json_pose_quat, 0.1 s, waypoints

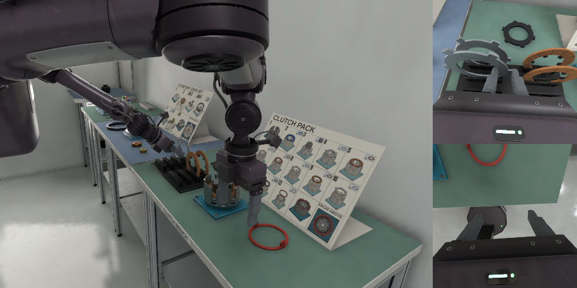R 476 -252 162, 0 0 -100, 4 -100 0, 88. L 601 292 85, 77 -1 -64, -1 -100 -1, 25. Base. Camera 141 -664 495, 52 78 -33, 84 -54 3
{"right": {"position": [0.476, -0.252, 0.162], "rotation": [0.001, 1.000, 0.021, 0.000], "gripper": 0.088}, "left": {"position": [0.601, 0.292, 0.085], "rotation": [0.000, 0.906, -0.007, 0.422], "gripper": 0.025}, "base": [0.000, 0.000, 0.000]}

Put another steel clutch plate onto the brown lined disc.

{"right": {"position": [0.475, -0.253, 0.162], "rotation": [0.001, 1.000, 0.020, 0.000]}, "left": {"position": [0.598, 0.291, 0.104], "rotation": [0.000, 0.907, -0.001, 0.422], "gripper": 0.001}, "base": [0.001, 0.000, 0.000]}
